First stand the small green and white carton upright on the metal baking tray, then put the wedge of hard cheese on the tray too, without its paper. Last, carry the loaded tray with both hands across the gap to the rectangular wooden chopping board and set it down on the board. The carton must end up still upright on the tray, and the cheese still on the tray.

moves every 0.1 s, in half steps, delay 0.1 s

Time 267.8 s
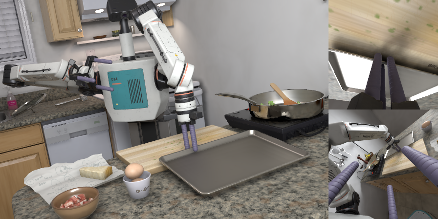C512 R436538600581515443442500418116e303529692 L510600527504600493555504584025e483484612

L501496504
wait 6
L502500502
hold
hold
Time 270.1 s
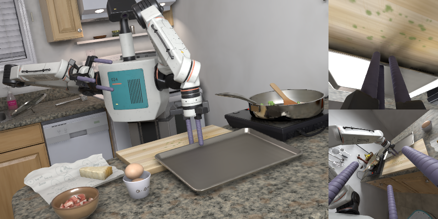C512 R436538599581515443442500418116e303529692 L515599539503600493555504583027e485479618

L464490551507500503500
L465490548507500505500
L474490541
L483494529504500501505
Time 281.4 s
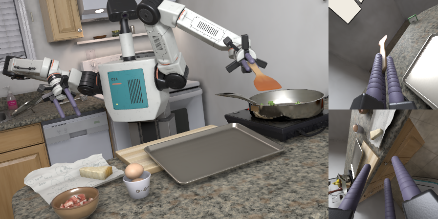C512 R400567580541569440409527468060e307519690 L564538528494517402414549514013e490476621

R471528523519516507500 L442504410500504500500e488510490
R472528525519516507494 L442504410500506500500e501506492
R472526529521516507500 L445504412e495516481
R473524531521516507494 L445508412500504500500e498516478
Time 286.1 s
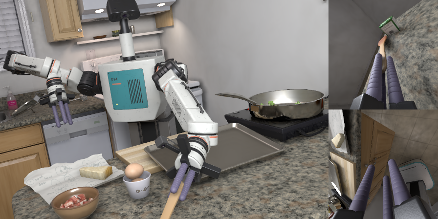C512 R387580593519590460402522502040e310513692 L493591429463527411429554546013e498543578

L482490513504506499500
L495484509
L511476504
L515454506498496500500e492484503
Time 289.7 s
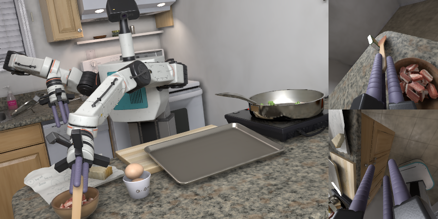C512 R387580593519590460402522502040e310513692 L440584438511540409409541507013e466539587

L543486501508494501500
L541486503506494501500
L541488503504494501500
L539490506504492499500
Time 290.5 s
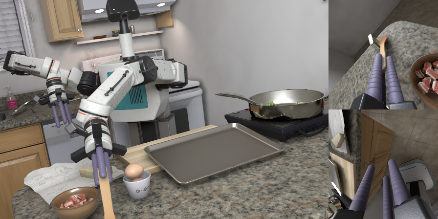C512 R387580593519590460402522502040e310513692 L456580438521547414408539499013e472534586

L528498508500492500500
hold
L507496505
hold
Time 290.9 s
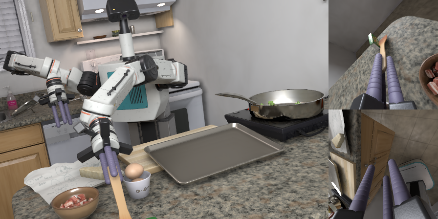C512 R387580593519590460402522502040e310513692 L461580438525547415408539494013e473534586

hold
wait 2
L503498506
L505498505
hold
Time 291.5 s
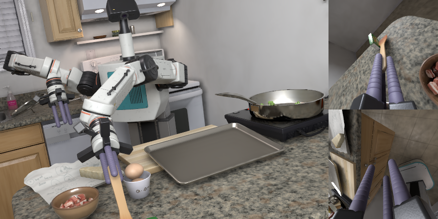C512 R387580593519590460402522502040e310513692 L461580438525547415408539494013e473534586

hold
L503498506
hold
L505498507
L511496506500498500500e494510503
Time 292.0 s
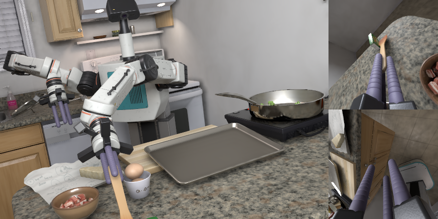C512 R387580593519590460402522502040e310513692 L461581438525547415408539494013e473534586

L520496509500496500500e496506501
L528498512498494500500
L538500510498490500500
L536498510500488498500
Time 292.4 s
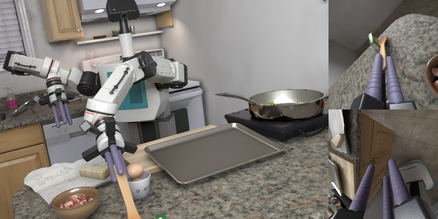C512 R387580593519590460402522502040e310513692 L465580439527547416408538491013e472531587

L534498511500488498500
L534498511500488500500
L534498511500488500500
L535498512500486498500
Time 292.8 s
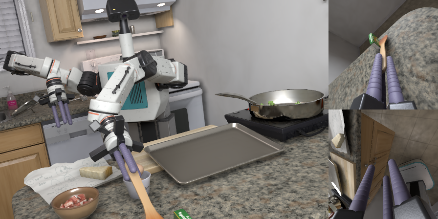C512 R387580593519590460402522502040e310513692 L472580440535547419409539483013e472530587

L535500512498486498500
L531500513498486498500
L531502515498486498500
L529502515498486498500
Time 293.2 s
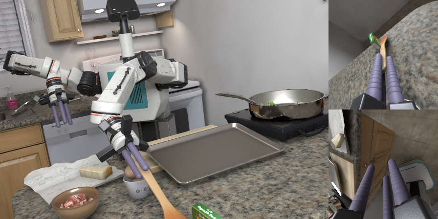C512 R387580593519590460402522502040e310513692 L480581443544545423412539473013e471531587

L529502515498486498500
L529502515498486498500
L529504517498486498500
L527504518496486499500
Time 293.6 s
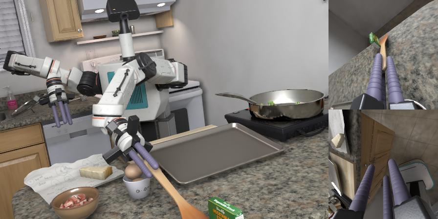C512 R387580593519590460402522502040e310513692 L485582445552544426415540465013e471532587

L528502520498486498500
L530502519498486498500
L532500519500486498500
L530500519500488500500
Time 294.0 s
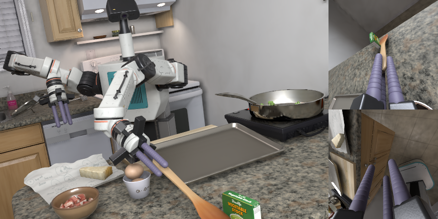C512 R387580593519590460402522502040e310513692 L491583448560542432421540455013e470534587

L530498519500488500500
L528496520500486500500
L528496520500486500500
L530496521500486500500e504514497
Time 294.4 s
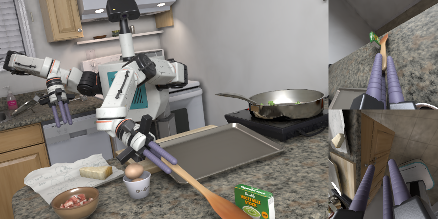C512 R387580593519590460402522502040e310513692 L496583451565542437424540448013e471533587

L530496521500486500500e500514498
L526496522500488500500e501512496
L524498524500488500500
L524500524500486498500
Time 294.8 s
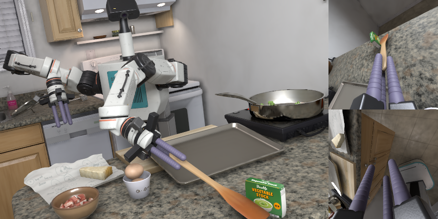C512 R387580593519590460402522502040e310513692 L502583455571543444429540441013e470533587

L525498526500486498500
L528502532500490498500
L527500540
L526498544500502500500
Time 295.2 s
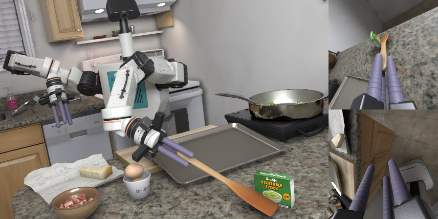C512 R387580593519590460402522502040e310513692 L507583461575542449435540436013e469531588

L526498548500504500500
L529500550498506498500
L529502550497510496500e479456534
L529502552499510496500e489454532
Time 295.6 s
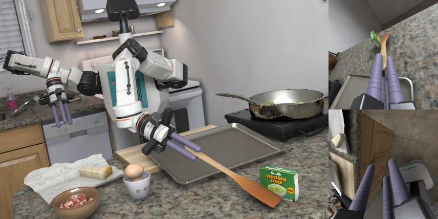C512 R387580593519590460402522502040e310513692 L513584471573540445431540439013e463519595

L531502554500512498500e497454529
L531504550500514498500e498460527
L523504539500510498500e501474518
L514500524500504500500e503486508
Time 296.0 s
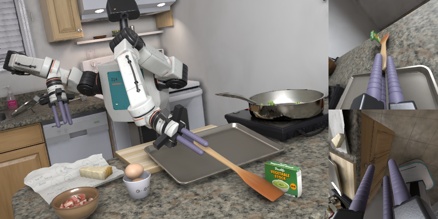C512 R387580593519590460402522502040e310513692 L519585482566539436425541447013e460507604

L503494506500500500500e510492500
L493486495e515494493
L486474488498500498500e519490495
L486460488495500497500e524484496
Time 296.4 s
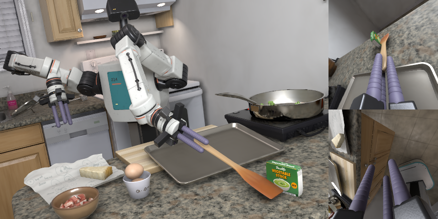C512 R387580593519590460402522502040e310513692 L518582481566538436425541447013e463504605

L489450494495502497500e531474501
L493442497495502497500e528472508
L496452501e519480505
L498468502498500498500e514488502
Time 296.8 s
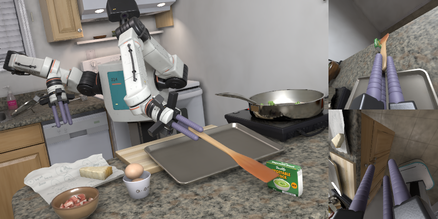C512 R387580593519590460402522502040e310513692 L516572480567535434426541447013e468499606

L500484500
hold
hold
hold
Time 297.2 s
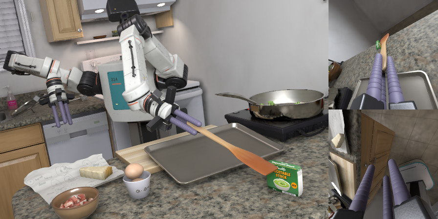C512 R387580593519590460402522502040e310513692 L515570480567534434426541447013e470496607

L503498504
hold
L502498502
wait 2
L502486502500504500500
L502470502504508499500
L505444503508514501500
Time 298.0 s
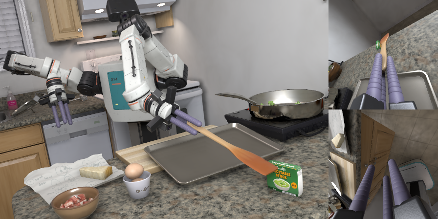C512 R387580593519590460402522502040e310513692 L515569480566534433426541448013e470496607

L507422505510518500500
L512416508512524502500
L518424511512530502500
L520444513512534502500e576448542
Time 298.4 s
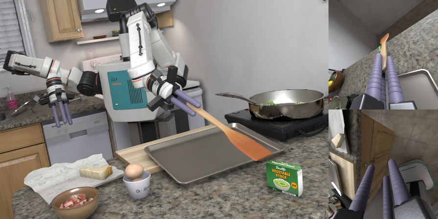C512 R387580593519590460402522502040e310513692 L516554480557540428419545462013e480484615

L520464513511536504500
L521474515509536505500
L523478516509534503500
L523482518509532503500
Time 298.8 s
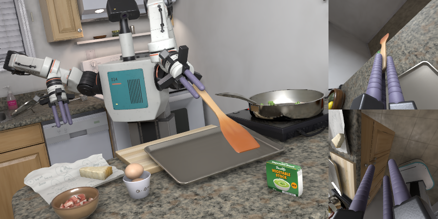C512 R387580593519590460402522502040e310513692 L520545483535548419411545489013e499473624

L521484519507528505500e606494525
L524484520505528503500e606502527
L531484527504528501500e615508534
L532486531500522502500e593510533
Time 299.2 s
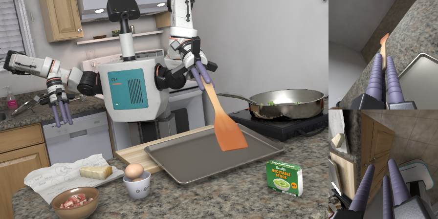C512 R387580593519590460402522502040e310513692 L525542487515553416410543511013e522471632

L522490525498512500500e530500521
L515494518496502499500e477490510
L510494512496500499500e462486504
L511496514e462488504
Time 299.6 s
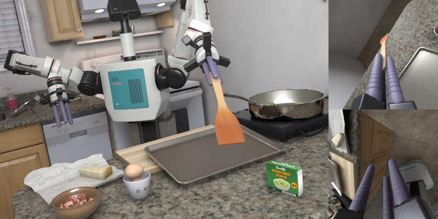C512 R387580593519590460402522502040e310513691 L531540492506552415412543520013e530470638

L517494515496498499500e464490504
L521490515492498499500e468492503
L517492515e470492503
L513498516496502501500e467492499
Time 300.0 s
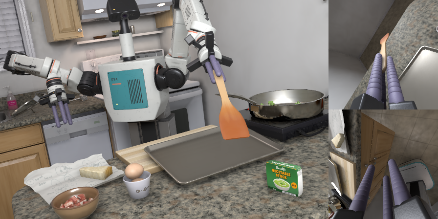C512 R387580593519590460402522502040e310513692 L534539494506549413412544518013e525468640

L513498516e457494497
L515498516496500499500e448496494
L525494526494500499500e430496493
L541492540488500500500e422496497
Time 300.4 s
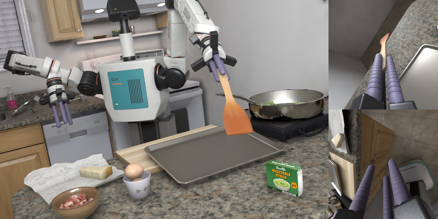C512 R387580593519590460402522502040e310513691 L537539497505547412412544518013e517466641

L549490549486502498500e452496502
L558490557484500499500e482496511
L568490568480500499500e489498510
L572492577480502499500e480500501
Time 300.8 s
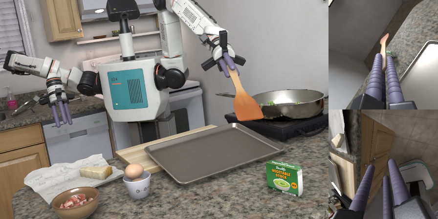C512 R387580593519590460402522502040e310513692 L547538507505538408412546515013e507465643

L571494584484500499500e475502494
L565496586489498498500e472504490
L561498587e471506485
L560498589498498500500e472508480
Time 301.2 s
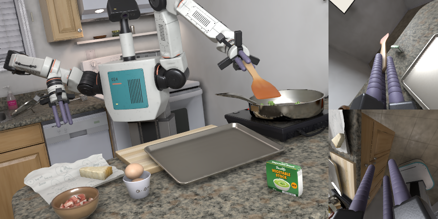C512 R387580593519590460402522502040e310513691 L563536525505526404413548509013e502464644

L558502592496496501500e480510475
L558502592e487512472
L558500592498498500500e501510471
L558500592496498501500e514508475
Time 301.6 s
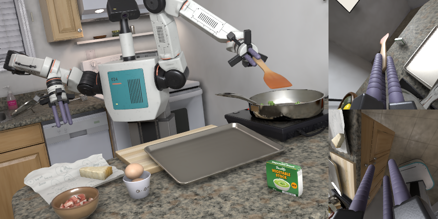C512 R387580593519590460402522502040e310513691 L577536547507524403413549506013e498466639

L558502594496496501500e531502491
L558504592496496501500e539500493
L556502594e548498496
L554508594498498500500e554502493
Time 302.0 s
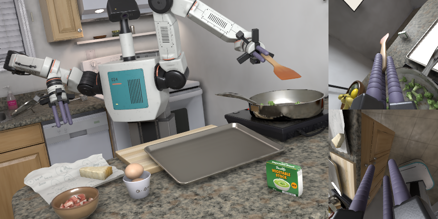C512 R387579593519590460402522502040e310513691 L588536565509521403413549503013e503467638

L552514595496496499500e560504498
L546524594498496500500e565502513
L540534595502496502500e566506505
L536544593e568514495
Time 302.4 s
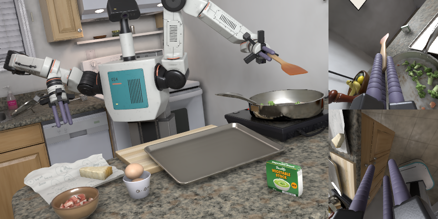C512 R387580593519590460402522502040e310513691 L599539586511519402413549500013e516467639

L529552590504496499500e574514504
L527558587504496501500e575520500
L522558584502496502500e578526493
L517562568504496501500e572528496
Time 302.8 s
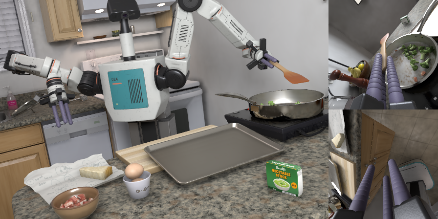C512 R387580593519590460402522502040e310513691 L607552608514522403413549498013e536471639

L510566545508498501500e560526494
L504568526508500501500e550530486
L500566512508500501500e543530481
L499554506506500501500e534524484
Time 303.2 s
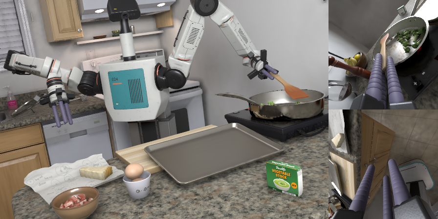C512 R387580593519590460402522502040e310513691 L609566617515526405413549500013e548478637

L499538504504500501500
L499524504
L499516504
L498510502
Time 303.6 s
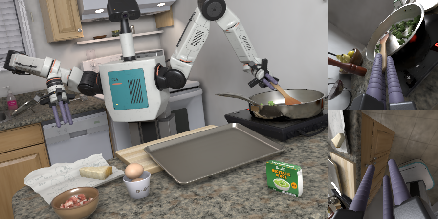C512 R387580593519590460402522502040e310513691 L609574617515529406413548501013e552480636

R498498502 L498504502500500500527
hold
hold
hold
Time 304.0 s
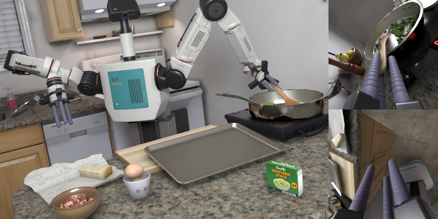C512 R387579593519590460402522502040e310513691 L609576617515529406413549501037e553481636

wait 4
L498498502
L496498503
hold
hold
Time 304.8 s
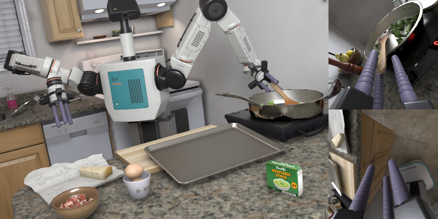C512 R387579593519590460402522502040e310513691 L608576617515529406413548501040e553481636

L500496502500500500507
L499484504
L499470508500500500525
L497450509e463478498
L495438509e455476495
